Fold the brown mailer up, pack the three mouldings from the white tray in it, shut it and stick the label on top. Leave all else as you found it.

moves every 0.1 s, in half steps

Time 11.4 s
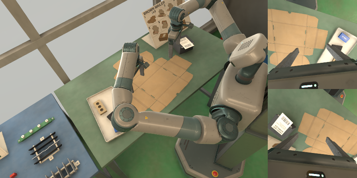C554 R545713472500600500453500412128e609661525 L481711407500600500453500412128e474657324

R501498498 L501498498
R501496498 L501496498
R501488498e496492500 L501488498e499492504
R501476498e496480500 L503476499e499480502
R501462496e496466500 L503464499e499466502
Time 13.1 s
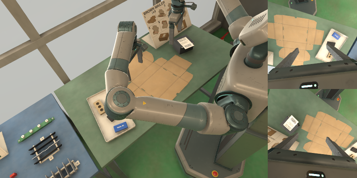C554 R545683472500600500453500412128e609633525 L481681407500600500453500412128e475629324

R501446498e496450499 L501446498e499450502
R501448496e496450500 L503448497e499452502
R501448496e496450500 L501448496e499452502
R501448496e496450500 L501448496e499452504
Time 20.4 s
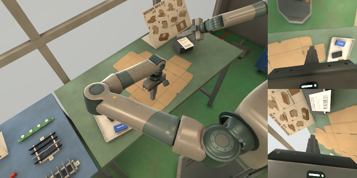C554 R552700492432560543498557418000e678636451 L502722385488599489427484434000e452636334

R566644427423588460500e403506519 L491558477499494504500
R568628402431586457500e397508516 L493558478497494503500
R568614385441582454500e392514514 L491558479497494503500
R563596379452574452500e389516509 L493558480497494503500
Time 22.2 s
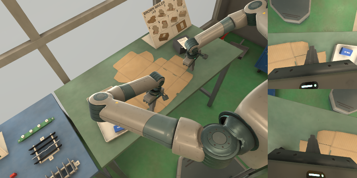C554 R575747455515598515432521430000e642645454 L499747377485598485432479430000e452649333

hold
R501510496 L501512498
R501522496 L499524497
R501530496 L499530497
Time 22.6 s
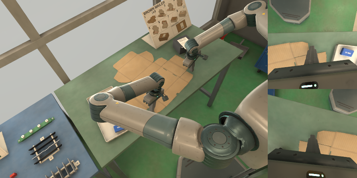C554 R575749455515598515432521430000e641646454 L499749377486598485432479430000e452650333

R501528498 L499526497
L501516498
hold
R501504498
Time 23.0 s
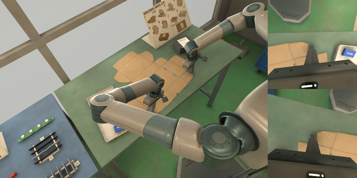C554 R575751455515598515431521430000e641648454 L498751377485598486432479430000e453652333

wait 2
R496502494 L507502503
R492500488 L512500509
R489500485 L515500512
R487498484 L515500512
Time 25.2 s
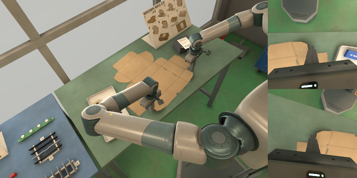C554 R574749454499600497430497428000e654650454 L499749377502600502430503429000e446652316

R476492478467502537500 L524492526536500467500
R473464475481502523500 L528462528522500481500
R466444466492500510500e492480503 L536444535
R456440453499498502500e467470507 L547438546503500499500
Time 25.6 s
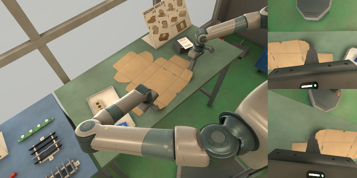C554 R570745451483597483432476431000e662652453 L503745382517597518432525431000e443652305

R444452440503498497500e441472508 L560450557497500503500
R441466437507500494500e431478506 L562464562493500506500
R442480439e430488503 L559480559
R450492445e440498501 L553492552
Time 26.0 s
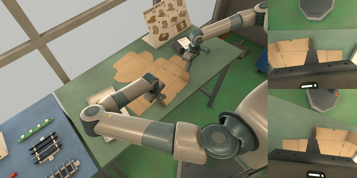C554 R560738441485598485432479430000e652648454 L512738392515598516432522430000e447650321

R455510449497500503500e454518497 L549510545503500497500
R457524449493500508500e465532495 L547524544507500492500
R460540455493500508500e466540493 L543540540507500492500
R465548463 L538546536
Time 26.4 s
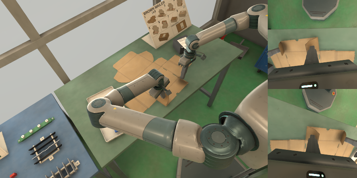C554 R554741433483597483432476431000e646651454 L519741399517597517432524430000e451654329

R476546474 L527546525
R487540484 L518540515
R495524492 L509526505
R500512496
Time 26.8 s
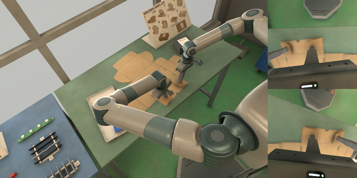C554 R549748429482597482433474431000e642656452 L524748403518597518433526431000e454659333

hold
R503494497 L501492496
R504456500504500495500 L498456493496500505500
R512410509508500490500 L490412488492500510500e496436516
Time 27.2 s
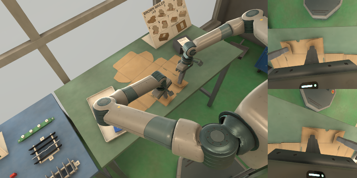C554 R549749429482597482433474431000e642656453 L524749403518597518433526431000e454658333

R533376532515500484500 L470378467485500516500e487404506
R554376549520500480532 L452374445480500520532
R559414542524500477500e498416506 L459412439476500523500
R548456520524500477500 L479454449474500522500
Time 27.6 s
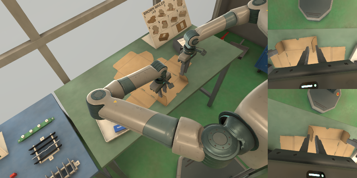C554 R556729436492599493430489429032e643641454 L517729396508599509431512429032e452643333

R528488504518500481500 L497488469480500518500
L501498487
R506500500
hold
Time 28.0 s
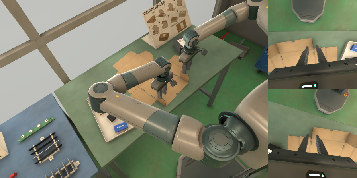C554 R560728437500600500430500429032e640636454 L517728393500600500430500428032e454640338

hold
R501498496
hold
hold
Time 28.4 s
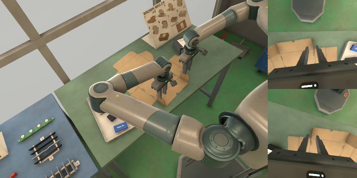C554 R560727436500600500430500429032e639636454 L517727392500600500430500428032e455640338

R501532498 L503532499
R501562498 L503564499
R501576498 L501576496
R498562499 L501562498
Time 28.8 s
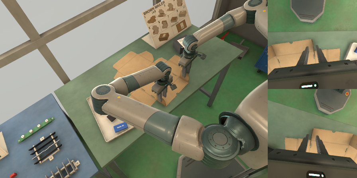C554 R560737436501600500430500429032e638642454 L517737393500600500430500428032e455645339

R501538498 L501536498
R501518496499500502468 L501518496500500500468
L501506496
R503500499
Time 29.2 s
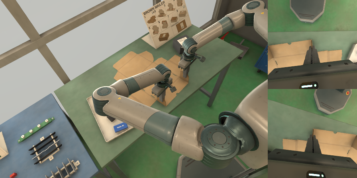C554 R560741436500600500430500429002e638645453 L517740392500600500430500428002e456649339

hold
R503500497 L503500497
R511500487 L511500489e501500503
R525500473500502500500e510494502 L522500476500502500500e501500503
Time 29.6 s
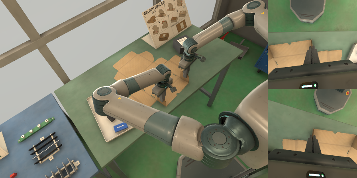C554 R560741435500600500430500429002e639645454 L517740392500600500430500429002e456649339

R549500450500506500500 L539500459500506500500e502500505
R570500428500510500500 L553500445500510500500
R584500414500514500500 L562500438500516500500
R590500410500518500500 L566500440500518500500
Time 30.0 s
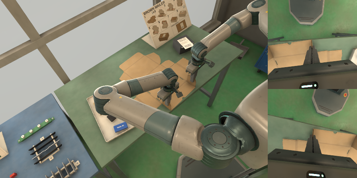C554 R571741424500600500425500433002e645644454 L526740383500600501426500433002e456649340

R588500416500520500500 L563500447500520500500
R581500424500520500500 L555500457498520499500
R566500440498516499500 L544500470498518499500
R549498457498512499500e524506499 L532500478499514497500
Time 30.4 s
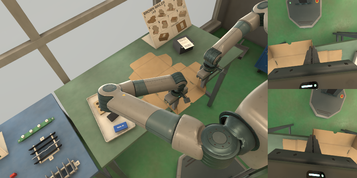C554 R583741413499600500419500441002e653647454 L534740377499600501419500441002e459651344

R529498475 L520500486
R514498486501504498522 L509500493501504498522
L504500495500500500500
hold
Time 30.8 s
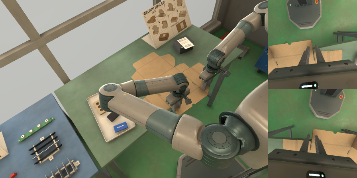C554 R587741410500600500417500444024e654647454 L536741376500600501417500444024e460652345

hold
R501492498 L501492498
R501456498 L501454498e499462504
R502418507 L492418499
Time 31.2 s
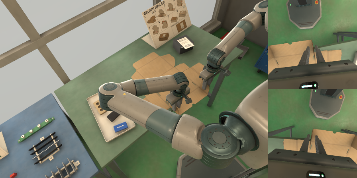C554 R587737410500600500417500444024e654646454 L536737376500600500417500444024e460651346

R510414547503500497500 L450414507497500503500
R523440592505500491493 L404440510493500508493
R540478626507500488500 L366478509491500512500
R550500639508500486493e560476493 L353502504491500514492
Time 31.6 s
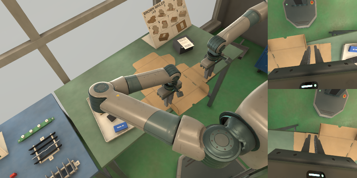C554 R591728425505600503417505444009e662637454 L521728377496600497417495444009e454640338

R559516638509500486500 L349518498491500514500
R561522637509500486491 L348522494491500514491
R564530636511500487500 L350530490492500514500
R562540631511500487500 L356538490492500514500e479504447
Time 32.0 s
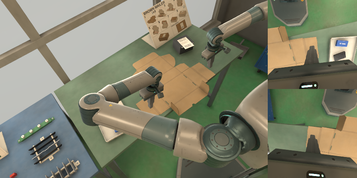C554 R601732449512599507418514445000e671636452 L495732377489599492418486444000e448639325

R548568604511500489500e507528498 L385568493493500512500e487502472
R534592573508498490500e486542503 L420592495494500510500e501540498
R517578539 L458578497
R509546516
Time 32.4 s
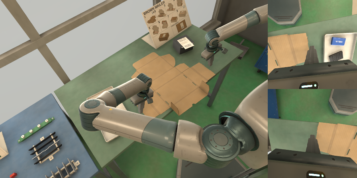C554 R607745461518598511419521445000e672641452 L481746376484598488419480445000e447643321

R501512503 L496512499
hold
hold
hold
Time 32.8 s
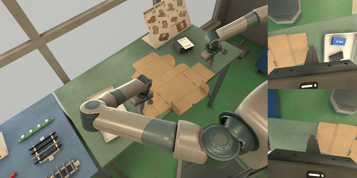C554 R607746461517598512419521445000e672642452 L481746376483598488419480445000e447644321

hold
R498516499 L502514501
R499530497 L504528501
R499534497 L504534500
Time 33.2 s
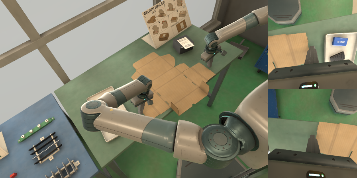C554 R607749461517598512419521445000e671644452 L481749376483598488419480445000e447646322

R499526497 L504526501
R495514496 L506514502
R490504492 L509504504
R487500489 L514500508
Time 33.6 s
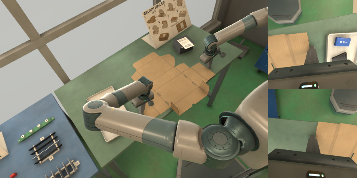C554 R606751461518598512419521445000e670646453 L482751377483598488419479445000e448648323

R483500487 L516500508
R488496491 L512496507
R490490492500500500500 L510490506500500500500
R490478492505500493500 L510478506495502509500
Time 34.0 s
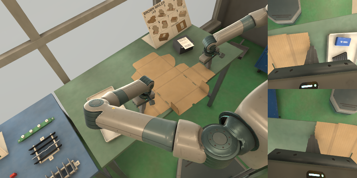C554 R605751460519597513419523445000e668646453 L483751377482597487420478445000e449648325

R490464492513500483500 L512464507489500517500
R487456489519500473500e415474510 L516456508483500528500
R482452485523500468500e394474509 L519452512479500533500
R477452483521500467500e389480505 L525452514479500533500
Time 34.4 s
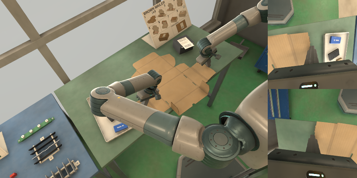C554 R604744460535591524425542449000e657642454 L484744378465591476425458449000e454645337

R473452481518500475500e397484499 L528452517483500528500
R468458477504500495500 L533456521498500506500
R465464474489500517500 L536462524513502483500
R463472473472500541500 L538472525529502458500e453478426
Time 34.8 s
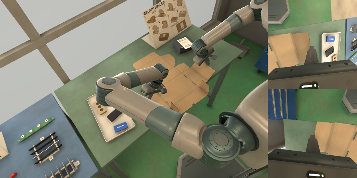C554 R600737457539588526427547451000e647639454 L488737381462589474427454450000e459642346

R463478473462500556500 L535478522538500444500e433484384
R467488475457500563500 L533488521543500437500
R471496476457500563500 L531496518542500439500
R477502481466500551500 L527500514534500451500
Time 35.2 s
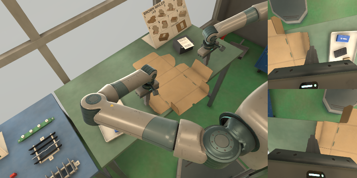C554 R595734454507600504418508444000e668638453 L493734384493600496418492444000e449640326

R487508489477500532500 L516506508521500467500
R509516504499500502500e503504499 L492516493501500498500
R531524518516500474500 L470524478482500525500
R545524528524500464500 L456524468476500536500
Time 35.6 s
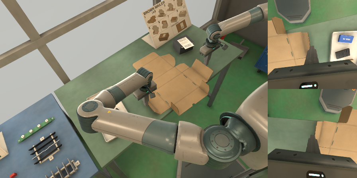C554 R597735455506600505417508444000e674639452 L490735382493600496418492444000e446641319

R547522529520500469500 L456520468478500530500
R542512525512500481500 L460510470
R533498525 L464498478
R496488539 L464490516
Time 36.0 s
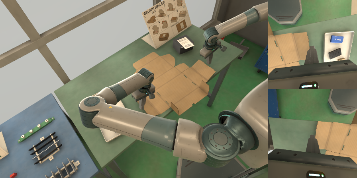C554 R603738460517598511419521445000e670639453 L484738379483598488419480445000e447641323

R452484559e450492509 L462486565
R416488573e412496511 L462486605e526492566
R401492580e397500512 L463492621e537498583
R398506566e391514505 L478504620e543506589
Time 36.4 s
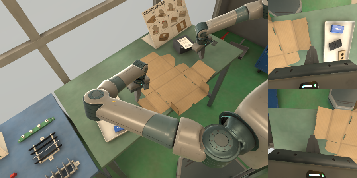C554 R590736473518598511419521445000e660638454 L477736395484598488419480445000e450640330

R396520544 L498520613
R404546506 L527546592
R418562479 L548564570
R446554473 L544554541
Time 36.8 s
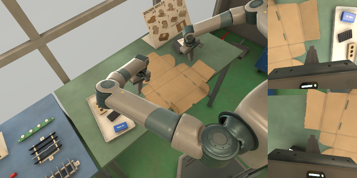C554 R575744474518598511419521445000e642644454 L481744411484598488419480445000e459645345

L528530517
hold
hold
hold
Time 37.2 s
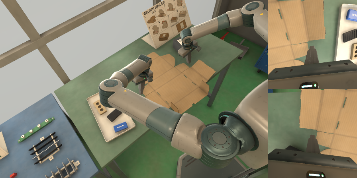C554 R573746473518598511419521445000e638646453 L483746412483598488419480445000e461648348

hold
R501500498
hold
R501500496
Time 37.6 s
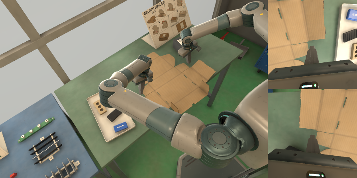C554 R572746473518598511419521445000e639646453 L483746412483598488419480445000e461648348

hold
hold
hold
R501514498 L502516501
R500528500 L502530501
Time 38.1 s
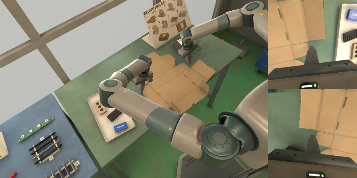C554 R573747473518598512419521445000e639647453 L483746412483598489419480445000e461648348

R500534500 L502536501
R500526500 L502528501
R497512497e486506497 L506514502
R493504491 L511504504
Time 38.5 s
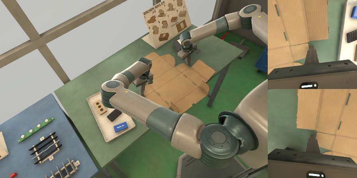C554 R572751473518598511419521445000e637650453 L483751413483598488419480445000e462651349

R489500489 L515500506
R487500489 L514500508499500502500
R491496490500498500500 L511496504
R494490493503498499500 L507490503499500504500
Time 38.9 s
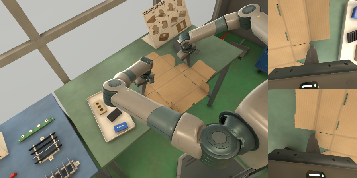C554 R571751472518598512419522445000e635649453 L485751413482598488419478445000e464651351

R494478493507500492500 L509478504495500509500
R492464493513500483500 L509464504489500517500
R489454489515500478500 L512454507485500522500e546472558
R483452487518500475500 L516452508484500526500
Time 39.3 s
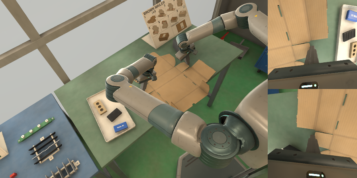C554 R571747472526595518422532447000e630647452 L485747414474595482422468447000e468649356

R480452484516500476500 L521452512484500524500
R476454480513500482500 L526452516488500519500
R470456478501500498500e467474492 L531456518499500502500
R474466479490500515500 L528464517512500485500
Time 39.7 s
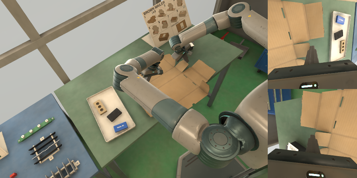C554 R568740471538589526426546450000e619643450 L487740415462589474427454450000e476644365

R503488499476498534500 L497490497524500466500
R536518522470500546500 L465520474532500455500
R547560529461500558500 L455560466539500442500e384546349
R533582519456500565500 L471582476544500435500e401570344
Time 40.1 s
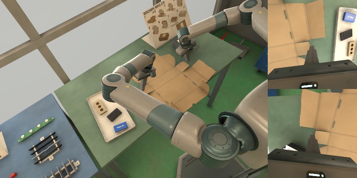C554 R571741472517598511419520445000e638643454 L485741414484598489419480445000e462646349

R504570500458500565500 L498568495543500437500e429570366
R485538488463500557500 L515536510540500445500
R472492483475500542500 L527492519530500460500
R469462480484500526500 L531462520518500475500
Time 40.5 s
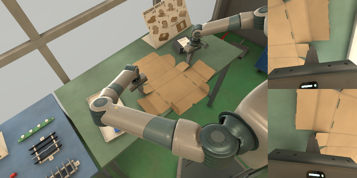C554 R570750471484598489419480445000e657655453 L486750414516598511419520445000e451656329

R459442472494500510500 L541444526508500490500
R452440464 L552440533
R456458468501500498500 L545458528499500502500
hold
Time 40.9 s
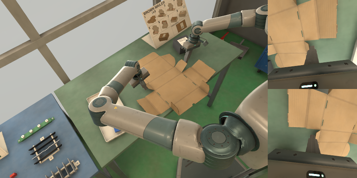C554 R564741468479597486420475445000e656652453 L492741418520597514420525446000e452653331

L509492504
hold
R501496496
hold
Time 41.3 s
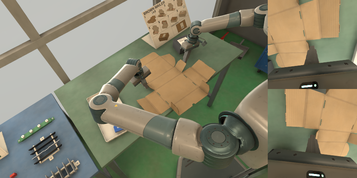C554 R562740466480597486420476445000e655651454 L493740419520597514420524445000e452652332

hold
R501496498
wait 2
R476488480503500499500e471486502 L527490514499500504500
R453482465504500495500e444486502 L550484532496500505500
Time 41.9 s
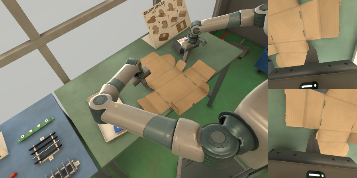C554 R562740466480597487420476446000e655651454 L494740420519597514420524445000e453652333

R436482454e429488501 L565484542496500505500
R442496456e434500498 L562494541
R445512460499500504500 L557512537503500497500
R448526461495500509500 L555526536507500492500e526528533
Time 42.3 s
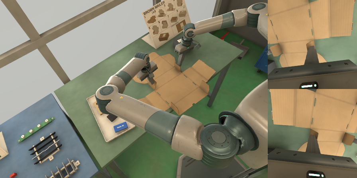C554 R553738460483598488419479445000e645649454 L503738426517598511419521445000e458652343

R452538463495500509500 L551540530e527536530
R460546470 L543546527504500495500e529534530
R473546477 L531546518e528536528
R483540487 L519538512e521530519
